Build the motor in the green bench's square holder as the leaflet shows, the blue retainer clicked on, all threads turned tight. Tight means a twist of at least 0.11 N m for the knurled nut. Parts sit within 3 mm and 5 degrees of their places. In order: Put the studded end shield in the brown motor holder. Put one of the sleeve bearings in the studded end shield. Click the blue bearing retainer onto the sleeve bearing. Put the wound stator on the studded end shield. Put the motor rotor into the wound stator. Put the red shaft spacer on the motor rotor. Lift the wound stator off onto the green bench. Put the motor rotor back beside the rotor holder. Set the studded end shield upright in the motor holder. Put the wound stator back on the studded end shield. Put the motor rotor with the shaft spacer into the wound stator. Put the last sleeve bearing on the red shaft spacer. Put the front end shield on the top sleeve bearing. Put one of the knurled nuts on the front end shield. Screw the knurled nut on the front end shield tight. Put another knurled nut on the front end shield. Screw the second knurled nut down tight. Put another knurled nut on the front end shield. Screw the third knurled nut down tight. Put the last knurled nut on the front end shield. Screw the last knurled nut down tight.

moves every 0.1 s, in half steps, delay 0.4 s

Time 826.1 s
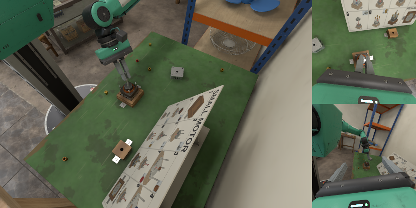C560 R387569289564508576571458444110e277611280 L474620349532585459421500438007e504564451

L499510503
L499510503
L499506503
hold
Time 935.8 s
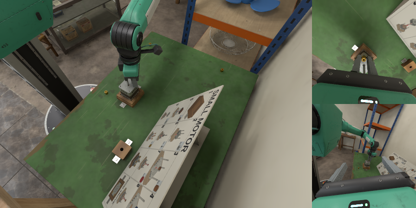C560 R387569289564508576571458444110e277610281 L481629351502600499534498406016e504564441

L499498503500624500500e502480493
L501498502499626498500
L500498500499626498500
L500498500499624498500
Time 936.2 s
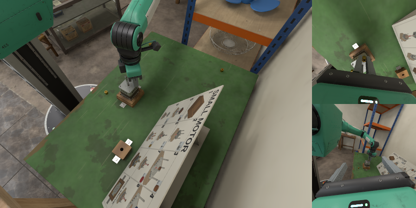C560 R387569289564508576571458444110e277610281 L481629351501600499490499400012e505563441

L498498501500624500500
L498498501500624500500e501486497
L498498501499626498500
L498498501499626498500
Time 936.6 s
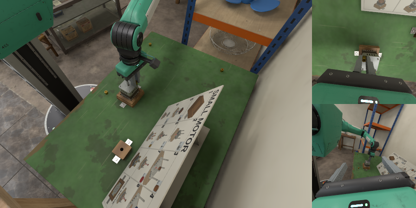C560 R387569289564508576571458444110e277611281 L481629351502600499423501437012e505560441

L498498501500624500500e501488497
L498498501500624500500
L498498501500626500500
L498498501499626498500e501486496
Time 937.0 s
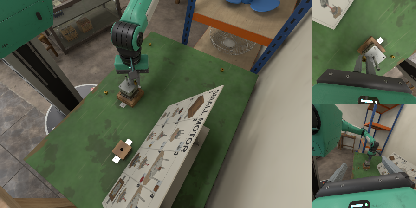C560 R387569289564508576571458444110e277610281 L481629351502600499405502532012e505557440

L498498501499624498500
L498498501499624498500
L498498501500624500500
L498498501500624500500e501488496
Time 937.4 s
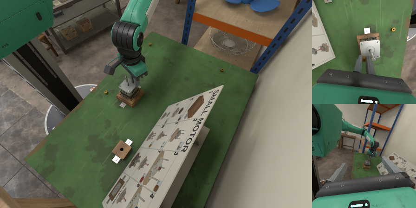C560 R387569289564508576571458444110e277610281 L481629351501600499456501590012e505555440

L498498501499626498500
L498498501499626498500
L498498501499624498500
L498498501500624500500e499488496
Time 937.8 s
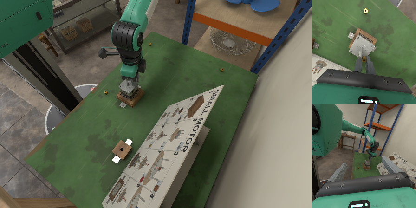C560 R387569289564508576571458444110e276610281 L481630351501600499542500591012e505553439

L498498501500616500500
L498498501499576498500
L498498501499530498500
hold
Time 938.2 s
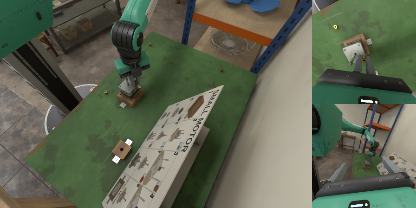C560 R387569289564508576571458444110e277610281 L481630351501600499599499513012e505551439

L499498503500500500500
hold
hold
L498498501500450500510
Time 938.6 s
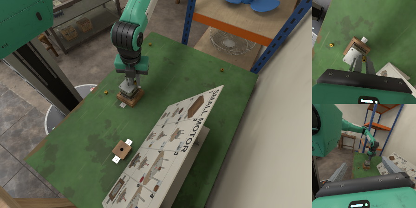C560 R387569289564508576571458444110e277610281 L481630351501600499599499490012e505550438

L498498501500400500508
L499498503500376500500
L499498504498374501500e500504500
L499498504499374503500
L501498502499376503500
L501500502501376502500
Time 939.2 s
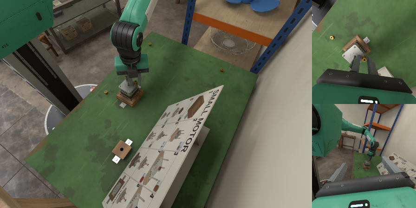C560 R387569289564508576571458444110e277610281 L481629351502600499589499545020e505552438

L499500503500374500500
L499498503500374500500e500508500
L499498503498376501500
L499498503498376501500
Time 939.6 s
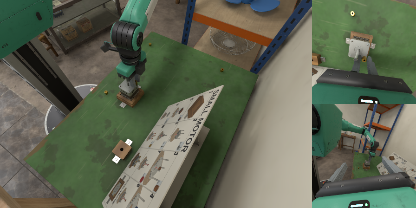C560 R387569289564508576571458444110e277610281 L481629351501600499532501595020e505553439

L499500504498376501500
L501498502500376500500e500508500
L501498502500374500500
L498498501498374501500
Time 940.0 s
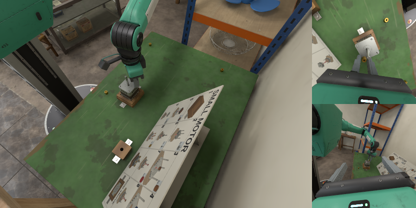C560 R387569289564508576571458444110e277610281 L481629351501600499445502584020e505556440

L499500503498376501500e499512504
L499498503499376503500
L499498503501376502500
L499500503500374500500e499510498
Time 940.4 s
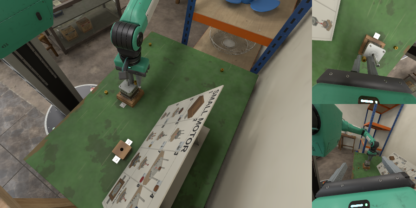C560 R387569289564508576571458444110e277610281 L481629351502600499400502509020e505558440

L499500503500374500500
L499498503498376501500
L499498503498376501500
L501498502500376500500e499514503
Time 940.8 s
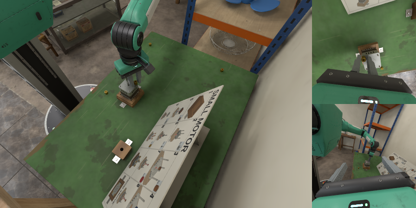C560 R387569289564508576571458444110e277610281 L481629351501600499439500420020e505560441

L501500502501392502480
L499498503500474500500
L498500501500564500500e502492499
L498500501500614500500
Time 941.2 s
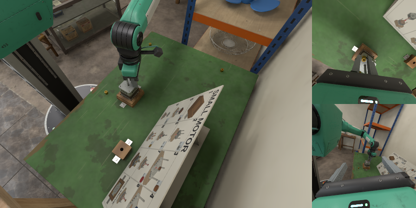C560 R387569289564508576571458444110e277610281 L481629351502600498513498401020e504563441

L498500501500626500500
L498500501499628498500e502482495
L498500501499626498500
L498500501499624498500
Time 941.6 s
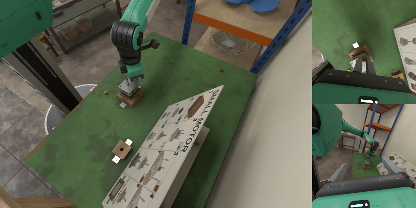C560 R387569289564508576571458444110e276610281 L481629351501600499503499400013e504562441

L498500501500624500500
L498500501500626500500e501488497
L498500501499626498500
L499500503499624498500
